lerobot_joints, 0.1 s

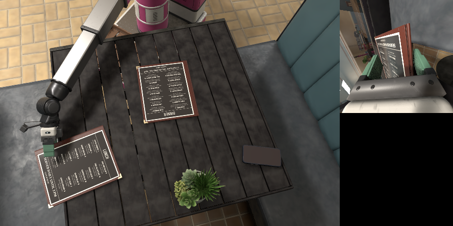R joints -10 87 220 243 33 -36 37, 1058 254 20, 72 45 -53, -32 -48 -82, 75. Camera 1079 807 1144, -35 -19 -92, -53 85 3
{"j1.pos": -9.9, "j2.pos": 87.0, "j3.pos": 220.0, "j4.pos": 243.4, "j5.pos": 32.8, "j6.pos": -36.0, "j7.pos": 36.6, "grip.pos": 80}

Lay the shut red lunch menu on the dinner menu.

{"j1.pos": -10.2, "j2.pos": 87.7, "j3.pos": 220.2, "j4.pos": 243.4, "j5.pos": 35.4, "j6.pos": -34.8, "j7.pos": 36.2, "grip.pos": 80}
